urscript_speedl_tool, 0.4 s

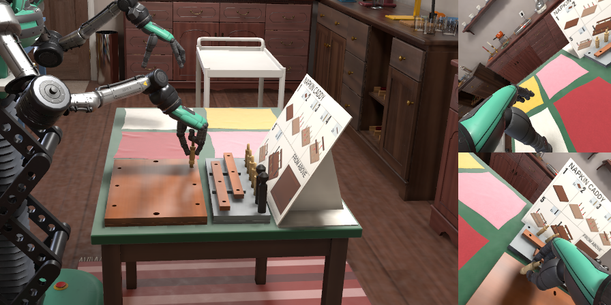R -81 574 1575, 0 100 -1, 99 0 12, 3, tips 16 34 124, 16 59 126, 7 45 62, -10 43 56, -22 42 51. L -198 417 1936, 1 100 0, -99 1 -12, 96, tips 15 12 123, 21 -106 124, 4 -106 125, -13 -107 122, -28 -104 102. Base. Camera 1406, 1 34 94, 100 -3 0

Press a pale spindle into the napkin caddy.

speedl(in_tool([-0.004, 0.000, 0.014, 0.00, 0.00, 0.00]), a=5) # right
rq_move(255) # right
set_thumb([0.000, 0.000, 0.000]) # right
set_index([0.000, 0.000, 0.000]) # right
set_middle([0.000, 0.000, 0.000]) # right
set_ring([0.000, 0.000, 0.000]) # right
set_little([0.000, 0.000, 0.000]) # right
speedl(in_tool([0.000, 0.000, 0.000, 0.00, 0.00, 0.00]), a=5) # left
rq_move(0) # left
set_thumb([0.000, 0.000, 0.000]) # left
set_index([0.000, 0.000, 0.000]) # left
set_middle([0.000, 0.000, 0.000]) # left
set_ring([0.000, 0.000, 0.000]) # left
set_little([0.000, 0.000, 0.000]) # left
set_base([0.000, 0.000, 0.000])
